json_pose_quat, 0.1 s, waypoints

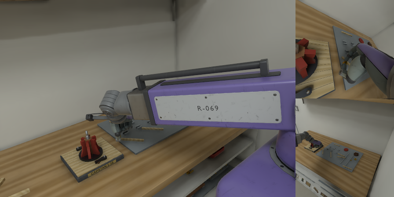R 635 116 47, 1 -1 -100, 79 -61 1, 0, tips 18 36 104, 19 59 104, 7 33 73, -8 30 66, -17 31 59. Base. Camera -27 439 498, 76 -54 -37, -60 -79 -7
{"arm": {"position": [0.635, 0.116, 0.047], "rotation": [0.005, 0.897, 0.443, 0.002], "gripper": 0.000, "thumb": [0.018, 0.036, 0.104], "index": [0.019, 0.059, 0.104], "middle": [0.007, 0.033, 0.073], "ring": [-0.008, 0.030, 0.066], "little": [-0.017, 0.031, 0.059]}, "base": [0.000, 0.000, 0.000]}

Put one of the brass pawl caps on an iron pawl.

{"arm": {"position": [0.613, 0.170, 0.047], "rotation": [-0.001, 0.908, 0.419, 0.001], "thumb": [0.018, 0.039, 0.103], "index": [0.020, 0.055, 0.102], "ring": [-0.008, 0.030, 0.065], "little": [-0.016, 0.031, 0.059]}}
